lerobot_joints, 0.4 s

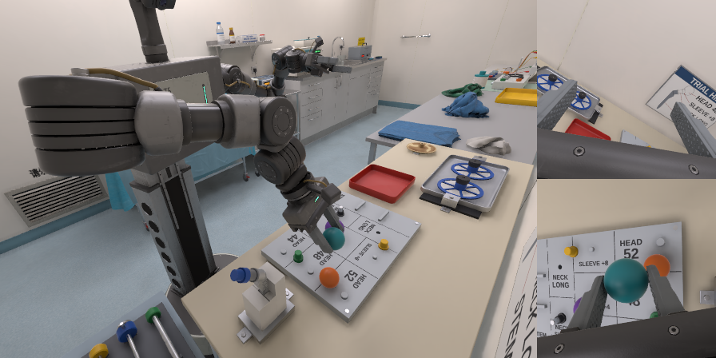R joints 101 23 -106 100 -60 -17 -7, 625 -117 113, 46 17 -87, -9 -97 -23, 46. L joints -7 64 59 142 -63 -14 -51, 451 453 376, 98 -20 -7, -17 -92 35, 110. Torso joints 741. Base. Camera 734 -503 489, -48 72 -50, 85 52 -7
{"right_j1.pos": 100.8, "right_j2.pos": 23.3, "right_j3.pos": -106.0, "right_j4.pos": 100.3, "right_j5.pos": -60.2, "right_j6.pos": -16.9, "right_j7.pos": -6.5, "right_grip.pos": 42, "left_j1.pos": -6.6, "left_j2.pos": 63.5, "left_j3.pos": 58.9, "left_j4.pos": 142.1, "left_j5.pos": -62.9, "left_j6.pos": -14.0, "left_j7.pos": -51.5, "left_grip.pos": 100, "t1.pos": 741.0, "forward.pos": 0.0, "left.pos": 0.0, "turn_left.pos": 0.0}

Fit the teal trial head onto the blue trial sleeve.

{"right_j1.pos": 104.7, "right_j2.pos": 38.1, "right_j3.pos": -100.7, "right_j4.pos": 112.7, "right_j5.pos": -63.3, "right_j6.pos": -13.1, "right_j7.pos": 8.0, "right_grip.pos": 33, "left_j1.pos": -6.7, "left_j2.pos": 63.5, "left_j3.pos": 59.0, "left_j4.pos": 142.1, "left_j5.pos": -63.0, "left_j6.pos": -14.0, "left_j7.pos": -51.5, "left_grip.pos": 100, "t1.pos": 740.9, "forward.pos": 0.0, "left.pos": 0.0, "turn_left.pos": 0.0}
